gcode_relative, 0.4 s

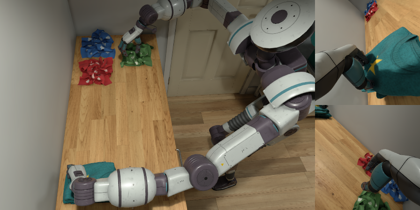R 659 -481 986, 0 0 -100, 99 17 0, 50, tips 22 23 153, 30 93 155, 6 93 155. L 1020 250 880, 35 0 -94, -17 98 -6, 69, tips 21 -13 153, 30 -103 155, 6 -103 154. Base. Camera 801 720 2019, -17 -59 -79, -98 20 5

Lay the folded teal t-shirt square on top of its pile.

T2 G91 G1 X0.7 Y0.1 Z-10.1
